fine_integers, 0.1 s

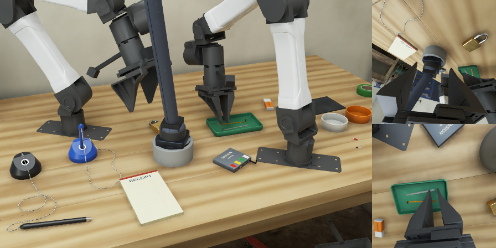R 150 -100 38, -24 -14 -96, -58 82 3, 16. L 30 92 121, -24 -45 -86, 95 -27 -12, 75. Camera -837 -247 572, 85 22 -48, 25 -97 0
14965,-10037,3779,8746,-27242,867,1600,3019,9199,12139,22369,17416,-7060,7500

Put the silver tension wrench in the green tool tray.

14758,-10489,7141,9020,-28091,-6,5273,3026,9198,12143,22374,17403,-7059,7464
